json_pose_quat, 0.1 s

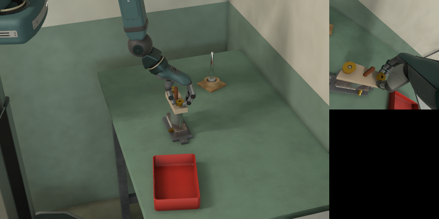R 570 -43 141, 0 0 -100, 99 -11 0, 20, tips 15 29 124, 24 64 126, 6 63 125. Base. Camera 577 -1511 1090, -3 83 -55, 100 1 -4
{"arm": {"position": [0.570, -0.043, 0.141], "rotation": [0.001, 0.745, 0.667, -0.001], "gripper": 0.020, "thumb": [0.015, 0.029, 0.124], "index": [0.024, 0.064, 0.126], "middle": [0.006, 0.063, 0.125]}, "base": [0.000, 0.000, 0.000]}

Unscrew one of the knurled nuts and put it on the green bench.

{"arm": {"gripper": 0.005, "thumb": [0.016, 0.039, 0.121], "index": [0.023, 0.056, 0.124], "middle": [0.006, 0.060, 0.124]}}
